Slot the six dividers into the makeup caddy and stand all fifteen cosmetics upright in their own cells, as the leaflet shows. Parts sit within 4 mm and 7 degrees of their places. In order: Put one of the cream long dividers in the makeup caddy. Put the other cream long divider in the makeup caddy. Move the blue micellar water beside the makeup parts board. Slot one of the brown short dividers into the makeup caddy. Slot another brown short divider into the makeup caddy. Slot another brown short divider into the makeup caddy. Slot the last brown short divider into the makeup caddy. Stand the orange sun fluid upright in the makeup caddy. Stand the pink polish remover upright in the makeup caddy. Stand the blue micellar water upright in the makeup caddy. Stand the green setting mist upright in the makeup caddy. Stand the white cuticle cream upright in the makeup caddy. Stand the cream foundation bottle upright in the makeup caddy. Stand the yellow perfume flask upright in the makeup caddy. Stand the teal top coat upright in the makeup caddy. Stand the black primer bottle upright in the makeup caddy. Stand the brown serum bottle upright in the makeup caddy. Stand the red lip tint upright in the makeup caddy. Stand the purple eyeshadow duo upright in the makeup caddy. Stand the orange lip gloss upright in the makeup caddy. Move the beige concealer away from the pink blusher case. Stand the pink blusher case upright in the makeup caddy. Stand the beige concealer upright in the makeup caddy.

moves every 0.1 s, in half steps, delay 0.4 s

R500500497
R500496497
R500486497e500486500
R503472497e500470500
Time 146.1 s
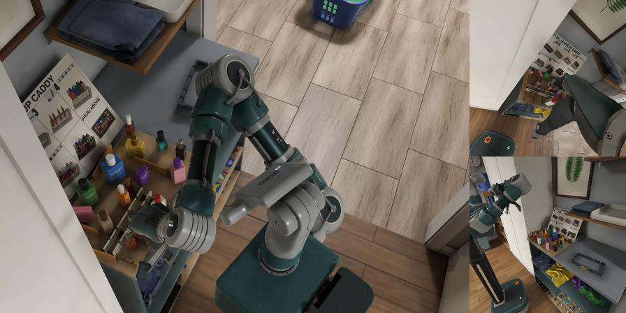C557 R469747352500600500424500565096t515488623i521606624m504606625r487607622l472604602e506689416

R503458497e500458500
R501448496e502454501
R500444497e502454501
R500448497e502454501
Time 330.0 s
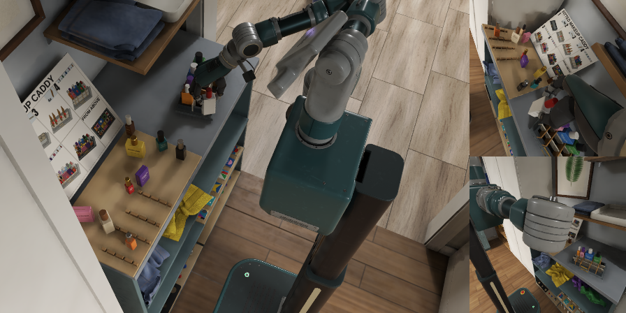C557 R498776481500600501402500479033t515522624i524569626m507569626r490543556l478542551e598704500

R508510610500516500500e486502505
R505510610500516500500e475502510
R501512610502516499500e466502515
R495514610502516499500e455504520
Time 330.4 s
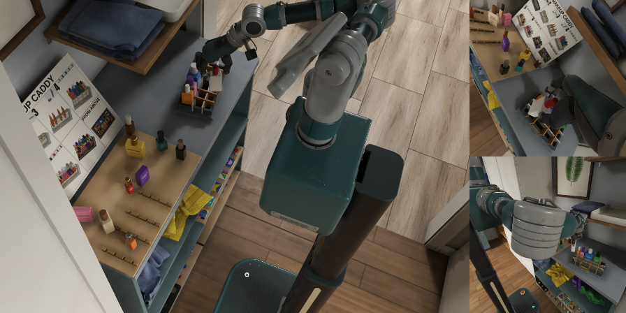C557 R503778508501600501400501493033t515522624i524569626m507569626r490543556l478542551e603704497

R489516607502518499500
R472518602503522500500
R457522591503524500500
R448536558503522500500
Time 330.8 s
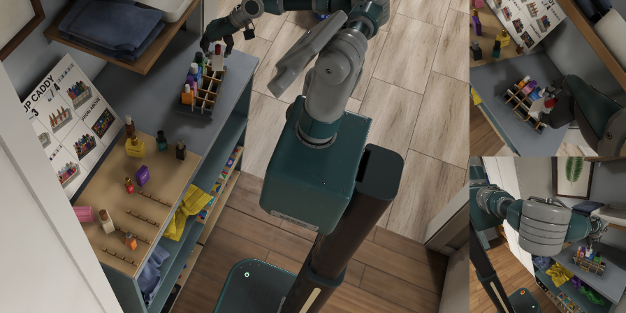C557 R504780528501600501400501503033t515522624i524569626m507569626r490543556l478542551e598704500

R447548526502520499500
R465550503502514499500
R484540495e466510505
R499522491e484504502
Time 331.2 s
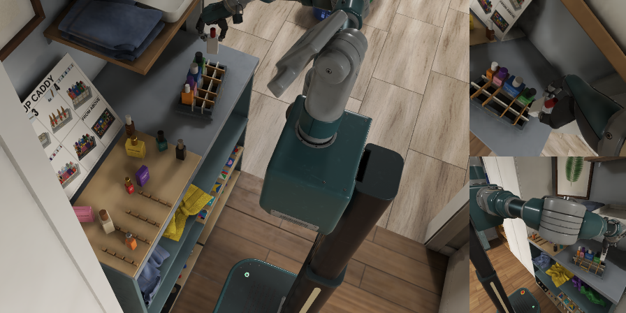C557 R497785552501600501402501519033t515522624i524569626m507569626r490543556l478542551e581706506

Re493502500
Rt502515497m499492497
hold
R499498496
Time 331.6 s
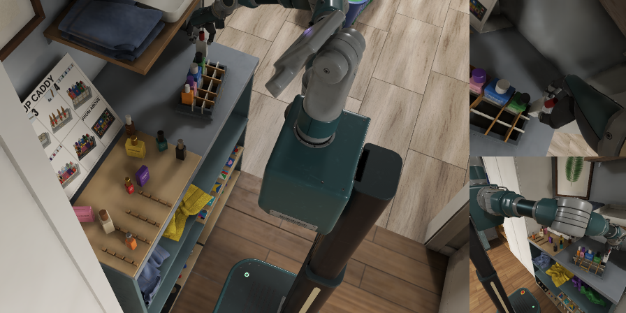C557 R491794554502600501404502527033t515522624i524569626m507569626r490543556l478542551e573708507

hold
hold
hold
hold
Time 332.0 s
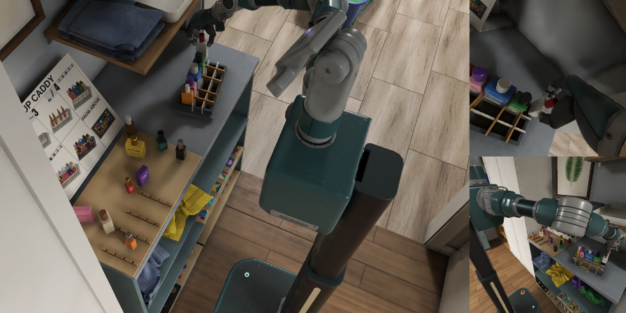C557 R491795554502600501404501527033t515521624i524569626m506569625r490543556l478542551e573708507

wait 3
R501494494
hold
hold
R501496494t500515497
hold
R501498494
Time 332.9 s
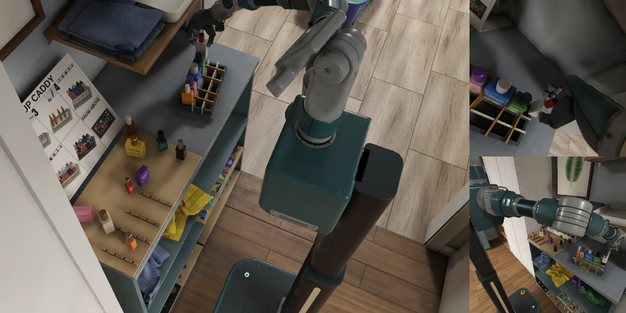C557 R490795554502600501404501527033t515521624i524569626m506569625r490543556l478542551e573708507

R502502489500498503500
R502504486499496506500
R503502488
hold
hold
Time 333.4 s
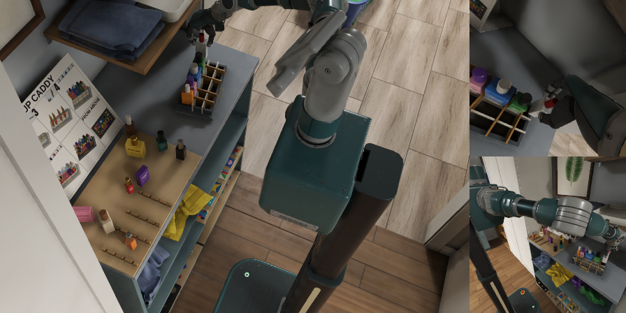C557 R490795554502600501404501527033t515521624i524569626m506569625r490543556l478542551e573708507

hold
hold
hold
hold
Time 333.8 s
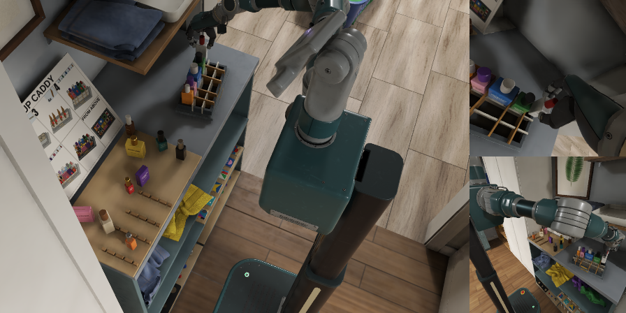C557 R491796552499600501403499525033t515521624i524569626m506569625r490543556l478542551e574708507

R499496496
R496498495
R496502495
R499506496
R502508496
R502510496
R502510496
R502510496
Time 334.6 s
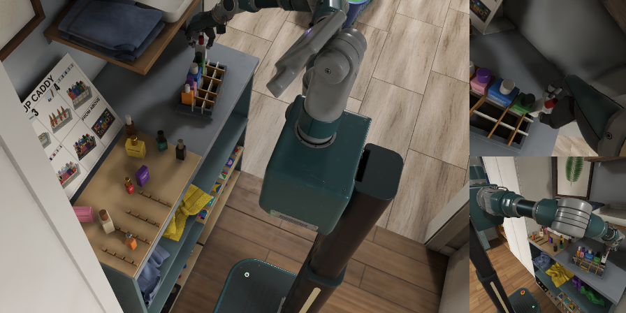C557 R490797552499600501403499525033t515521624i524569626m506569625r490543556l478542551e573708507

R501510494
R501510494
R503508493500500500500
R504506492
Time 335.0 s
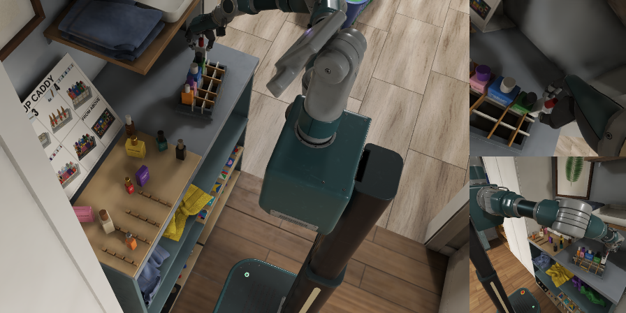C557 R490799553499600501403499525033t515521624i524569626m506569625r490543556l478542551e572709507

R503504490
R503504490
R503506493
R502512496
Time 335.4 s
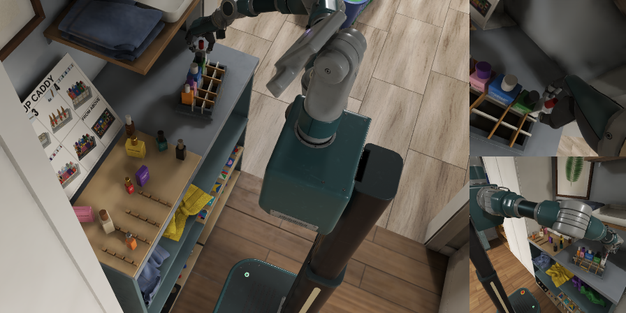C557 R490802552499600501403499525033t515521624i524569626m506569625r490543556l478542551e571711507

R500520497
R500528497
R499522498
R499512496
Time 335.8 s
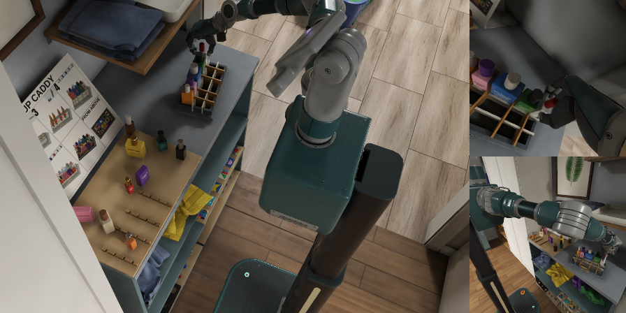C557 R491804552499600501403499525033t515521624i524569626m506569625r490543556l478542551e571711507

hold
R502498496
hold
hold
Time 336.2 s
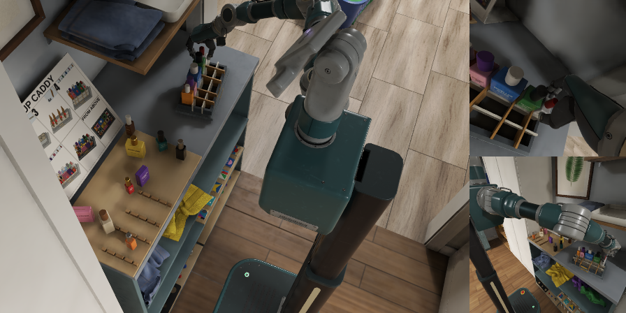C557 R490809552499600500403499525033t515521624i524569626m506569625r490543556l478542551e569714507

Rt501512498i499494499m500494498
R501496494t500504500i500498500m500498500
Rt500499500i500501500m500501500
R502492496t500499500i500501500m500501500
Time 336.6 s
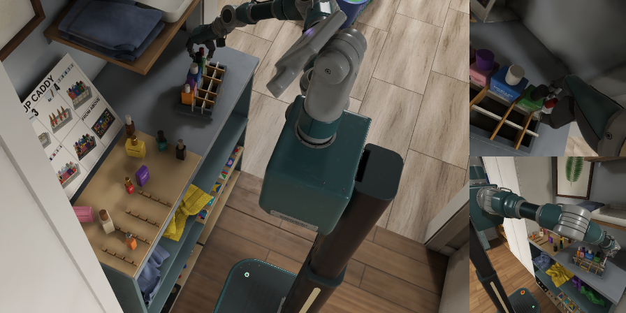C557 R490810552499600501403499525033t514521624i524569626m506569625r490543556l478542551e568714507

R501476494t500498500i500502500m500502500e501486502
R501456492500498500500t500498500i500503500m500502500
R500432480500494500500t500496500i500506500m500506500r500499501l500499501
R504418465502488499500t501497500r500499502l500498504
R505412442504482499500t501500500r500498506l500499503
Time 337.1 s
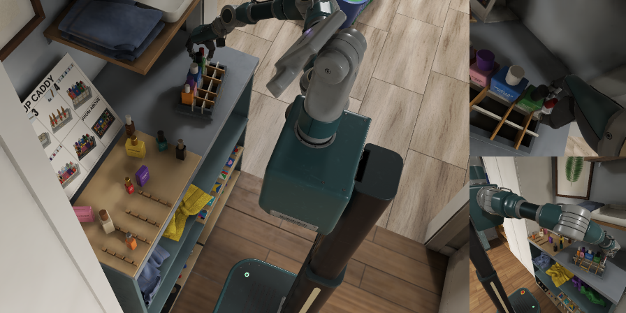C557 R490809552499600501403499525036t514519625i524570626m506570626r490543556l478542551e569714507

R507418421506474498500r500499504l501498503
R504434403506468498500r500497504l501499504
R502448394506464498500r500498503l501499504
R502464390506462498500r500499503
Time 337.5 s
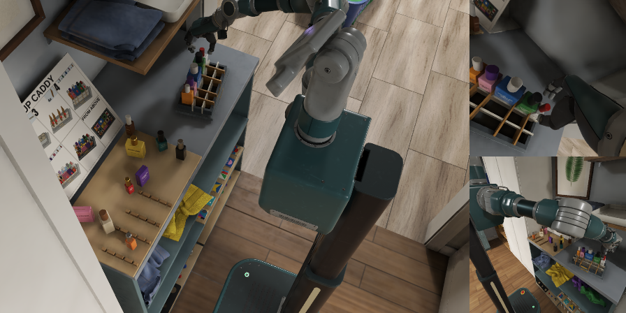C557 R491797549500600501402499521045t514516625i524575626m506575626r490542557l478541553e575708507

R502474390506462501500r500500502
R501484388506462501500r500500502l500500501
R497488391506462501500r500500502
R496492392506460501500
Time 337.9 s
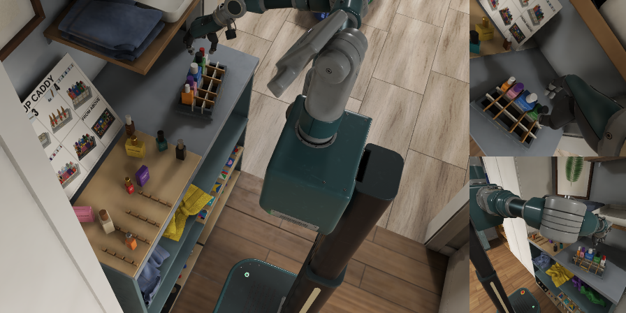C557 R492783531500600506400500500045t515517625i524576626m506577626r490539562l479539557e587705504

R492496394506460501500r500501501
R489498397507462503500
R485500397505462504500
R483500399505462504500
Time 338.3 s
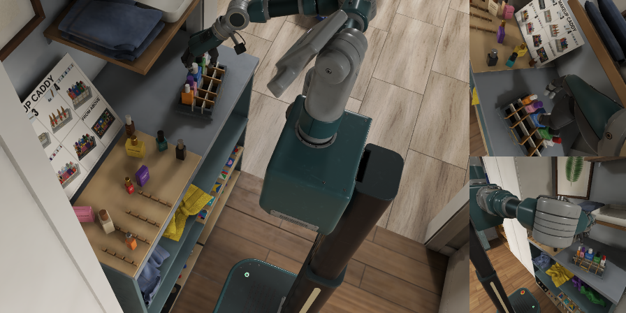C557 R491779509497599511404500473045t515517625i524576626m506577626r490539565l479539559e591704503

R480500401505462504500
R477498403505462504500e447500516
R472498404504462505500e437498516
R466498406504462505500e429498514
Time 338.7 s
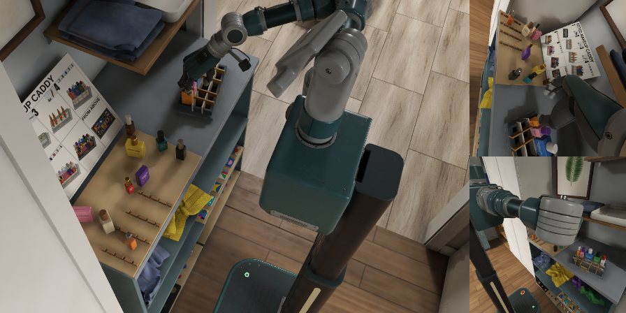C557 R489779488492599514415501447045t515517625i524576626m506577626r490540566l479539559e588705504

R465500407504462505500e421502510
R461500409504462505500e413504506
R457500413503462508500e407500501
R452500414503462508500
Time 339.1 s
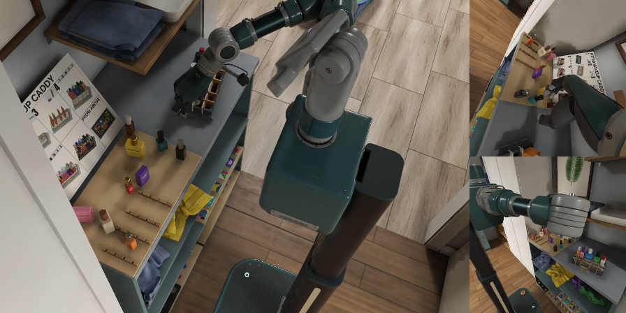C557 R482779466484598514435501424045t515517625i524576626m506577626r490540566l479539559e573705507

R448498414502462506500
R446500416502462506500
R443500418500462507500
R440500420500462507500
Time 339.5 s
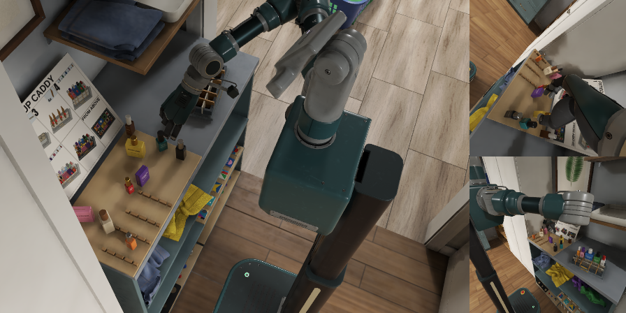C557 R475779450478597512456501410045t515517625i524576626m506577626r490540566l479539559e558705508

R435500421500464507500e403516462
R431502422500464507500e407518457
R429506423500462507500e411530449
R429514426499462508500e415540441
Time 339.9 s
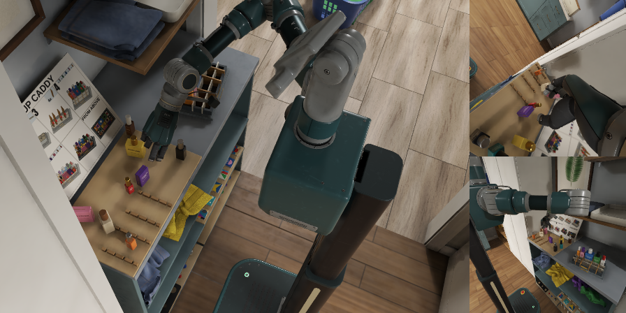C557 R461779431470595505485501401045t515517625i524576626m506577626r490540566l479539559e531708502

R429524426499462508500e419544433
R430540430497464507500e421554422
R433554435497466507500e434560419
R449568450499474506500e452562426
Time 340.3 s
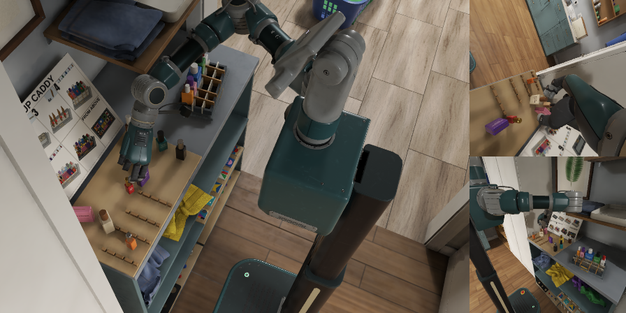C557 R448780417466594498509501400045t515517625i524576626m506577626r490540566l479539559e516711494

R465572466499482506500e468556439
R483562483e486544461
R494546492e495530476
R500524497
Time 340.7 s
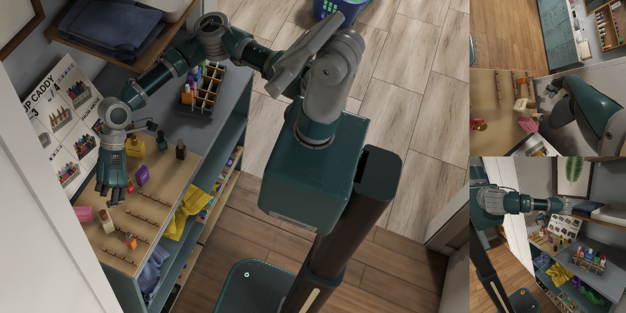C557 R433788402464592487535500406045t515517625i524576626m506577626r490540566l479539559e500721479

hold
hold
R502500496500498500500
hold
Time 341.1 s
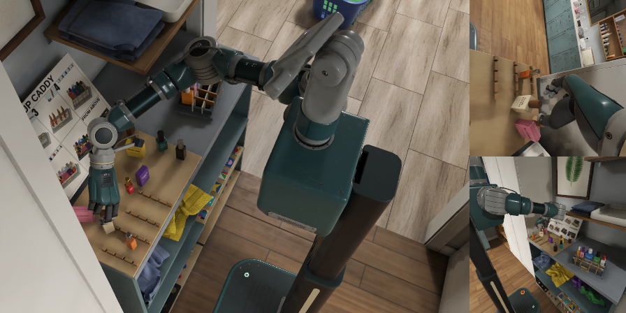C557 R428801398464592483542500409045t515517625i524576626m506577626r490540566l479539559e496731469

hold
R502498499
hold
hold
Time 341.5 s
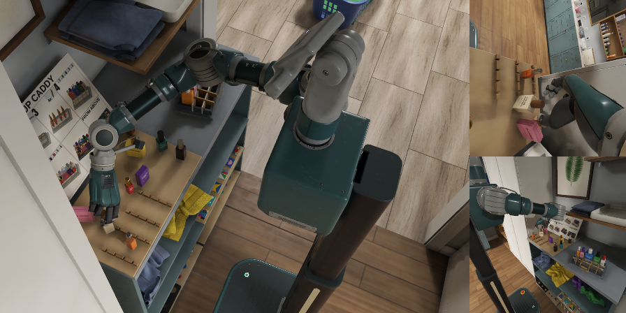C557 R428802398463592483542501409045t515517625i524576626m506577626r490540566l479539559e496731469

R503500500
hold
hold
R500500497
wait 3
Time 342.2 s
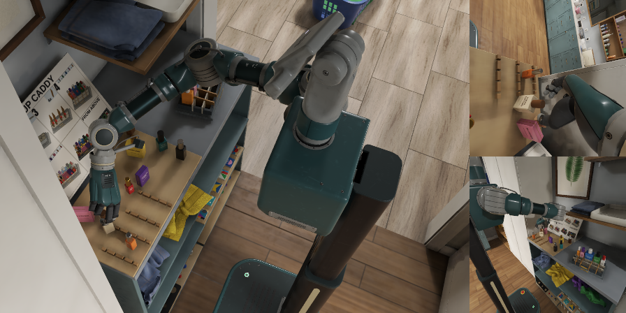C557 R428802398463592483543500410045t515517625i524576626m506577626r490540566l479539559e496731469

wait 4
R502500496
hold
hold
R502508496t500506500i500493500m500494500
R504516495
R505526496m500494500
R503528498t500504499i499496499m500498499
R502520496t501513497i499493498m500494498r500500498l500501499
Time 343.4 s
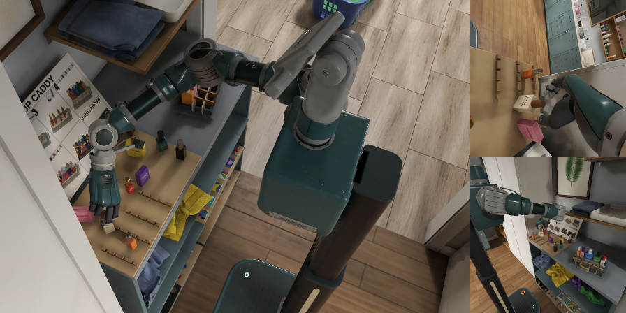C557 R428802398464592483543500410045t515517625i524576626m506577626r490540566l479539559e496732469

R500506497t500501500i500500499m500499500r499500500l500500501
Rl500500501
Ri500504501r500500501
hold
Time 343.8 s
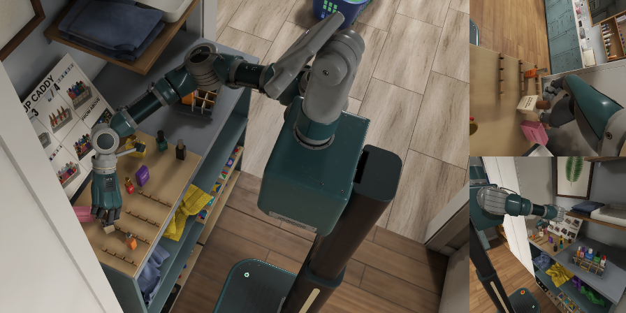C557 R429808398464592483543500410030t515524624i524568625m506570625r490540566l479539559e497735467

Rt500502500i500499501m500497500
Rt500506500i500495500m500495500
Ri500495500m500495500
Rt500505500i500494500m500495500
